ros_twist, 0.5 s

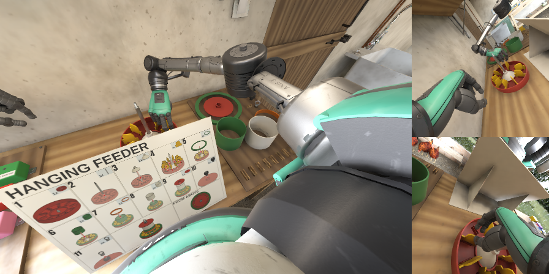R 478 -120 93, -12 3 -99, -90 41 12, 14, tips 14 32 124, 24 61 126, 5 61 125, -10 41 59, -22 40 54. L 558 231 239, 6 -34 -94, -16 93 -34, 5, tips 15 -33 125, 16 -61 126, 6 -44 75, -10 -40 66, -22 -39 60. Base. Head -31 50. Camera 89 -39 517, 50 -33 -80, -52 -85 3

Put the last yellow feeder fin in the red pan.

right_twist: {linear: {x: -0.114, y: -0.187, z: 0.051}, angular: {x: 0.00, y: -0.01, z: -0.26}}
right_gripper: {position: 0.016}
right_thumb: {thumb_x: 0.002, thumb_y: 0.002, thumb_z: 0.000}
right_index: {index_x: 0.000, index_y: 0.000, index_z: 0.000}
right_middle: {middle_x: 0.002, middle_y: 0.002, middle_z: 0.000}
right_ring: {ring_x: 0.000, ring_y: -0.001, ring_z: 0.011}
right_little: {little_x: 0.002, little_y: -0.004, little_z: 0.005}
left_twist: {linear: {x: 0.000, y: 0.000, z: 0.000}, angular: {x: 0.00, y: 0.00, z: 0.00}}
left_gripper: {position: 0.004}
left_thumb: {thumb_x: 0.000, thumb_y: 0.000, thumb_z: 0.000}
left_index: {index_x: 0.000, index_y: 0.000, index_z: 0.000}
left_middle: {middle_x: 0.000, middle_y: 0.000, middle_z: 0.000}
left_ring: {ring_x: 0.000, ring_y: 0.000, ring_z: 0.000}
left_little: {little_x: 0.000, little_y: 0.000, little_z: 0.000}
cmd_vel: {linear: {x: 0.000, y: 0.000}, angular: {z: 0.000}}
head: {pan: 0.00, tilt: 0.00}
